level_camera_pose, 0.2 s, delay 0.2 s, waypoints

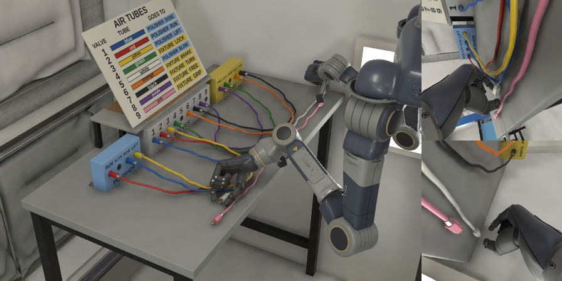R 383 888 1849, 47 65 60, -79 0 61, 10, tips 15 29 124, 15 65 126, 6 43 74, -10 40 66, -21 39 59. L 14 918 1222, -41 64 -65, 85 0 -53, 12, tips 15 -28 125, 15 -66 126, 6 -43 74, -10 -40 66, -21 -39 60. Base. Camera 933, -1 52 86, 100 1 0
R596722712547565560421500561010t500500500i500500500m500500500r500500500l500500500 L503730556459564435585500447012t500500500i500500500m500500500r500500500l500500500 B500500500

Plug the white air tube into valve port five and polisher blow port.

R595725712547565561421500561010i500499500l500500499 L506729560460565435585500447012t500499500r500501499l500500499
